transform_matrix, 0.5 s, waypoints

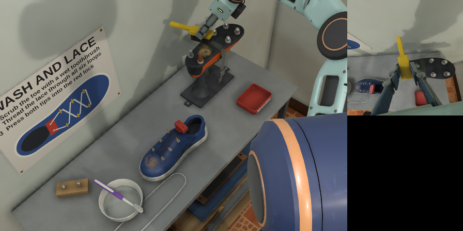R 638 -319 311, 48 15 -87, 32 -95 2, 33. Base. Camera -73 336 1132, 50 -35 -79, -65 -76 -7
matrix: 0.817 0.322 0.479 0.638 0.288 -0.947 0.146 -0.319 0.500 0.019 -0.866 0.311; gripper: 0.033
base: 0.000 0.000 0.000

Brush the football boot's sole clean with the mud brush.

matrix: 0.821 0.127 0.557 0.638 0.104 -0.992 0.072 -0.359 0.562 -0.001 -0.827 0.255; gripper: 0.000
